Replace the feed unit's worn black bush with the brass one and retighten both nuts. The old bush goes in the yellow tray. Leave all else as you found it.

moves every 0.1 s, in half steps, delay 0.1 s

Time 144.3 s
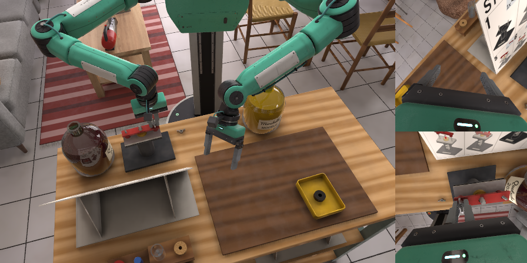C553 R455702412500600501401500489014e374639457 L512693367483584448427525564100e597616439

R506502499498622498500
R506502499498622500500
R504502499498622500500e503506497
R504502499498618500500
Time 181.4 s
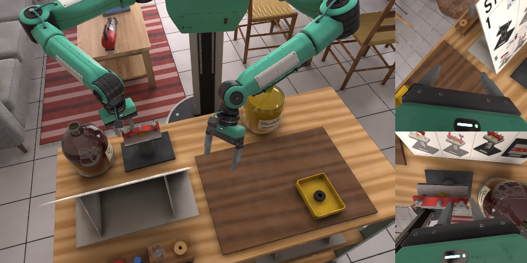C553 R431701404500600500426500432042e364633468 L512693367483584448427525564100e597616439

R502496502500380502500e503496493
R502496502500380502496
R503496503500378500500
R501496504502394500460
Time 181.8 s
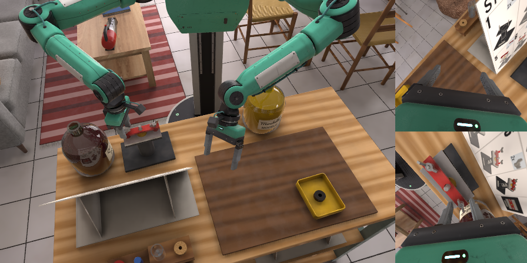C553 R431701404500600500507500400038e364632468 L512694367483584448427525564100e597616439

R500496502500478500500
R502498502500570500500e505498493
R502498502500614500500
R502498502498622500500
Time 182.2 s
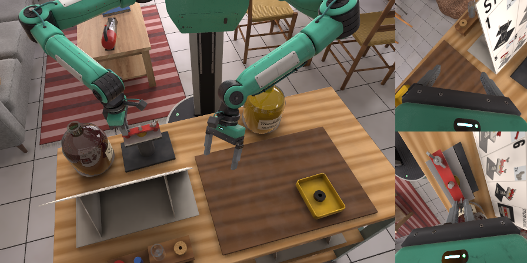C553 R431701404500600500481500402014e364632468 L512693367483584448427525564100e597616439

R502498502498622500500e503500495
R503498503500622500500
R503498503498622500500
R503498503498620500500
